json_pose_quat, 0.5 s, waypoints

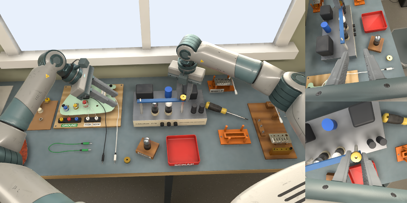R 675 55 167, 0 0 -100, -40 -92 0, 26. L 619 332 230, 1 -64 -76, -100 -2 0, 38. Base. Camera 39 163 957, 61 2 -79, 0 -100 -3
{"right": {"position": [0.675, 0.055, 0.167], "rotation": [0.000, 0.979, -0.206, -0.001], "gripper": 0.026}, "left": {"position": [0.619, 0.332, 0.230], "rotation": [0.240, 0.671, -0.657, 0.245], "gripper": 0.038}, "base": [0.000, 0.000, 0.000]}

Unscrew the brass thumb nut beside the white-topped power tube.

{"right": {"position": [0.675, 0.056, 0.167], "rotation": [0.001, 0.913, 0.407, -0.001], "gripper": 0.000}}
